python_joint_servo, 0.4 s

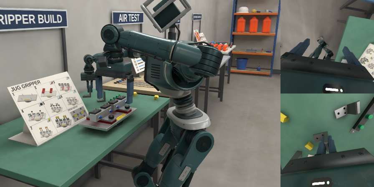R joints 60 86 -68 88 -91 81 96, 385 -545 100, 1 1 -100, -100 8 0, 10. L joints 144 72 -123 106 -70 104 -103, 381 383 316, 0 0 -100, 71 -71 0, 110. Torso joints 389. Base. Camera 532 1264 578, -25 -93 -27, -96 26 0
right.servo_j([1.042, 1.508, -1.185, 1.544, -1.586, 1.421, 1.680])
right.gripper.move(0.010)
left.servo_j([2.506, 1.262, -2.148, 1.851, -1.229, 1.808, -1.804])
left.gripper.move(0.110)
torso.move(0.389)
base.move(0.000, 0.000, 0.000)

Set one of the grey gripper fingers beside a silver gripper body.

right.servo_j([1.058, 1.513, -1.140, 1.734, -1.602, 1.496, 1.283])
right.gripper.move(0.000)
